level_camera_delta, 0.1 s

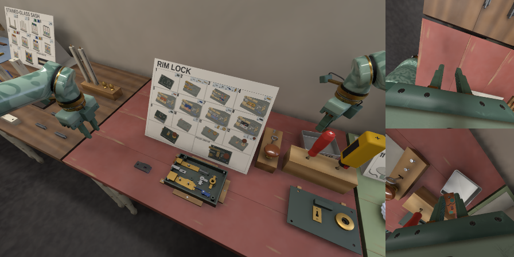R 442 443 411, -2 100 1, 84 1 55, 23. L -353 469 409, 0 100 1, 36 -1 93, 28. Base. Head 0 48. Camera 565, 0 74 67, 100 0 0

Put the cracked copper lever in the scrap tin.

R525541508501503499477 L500500500 B500500500
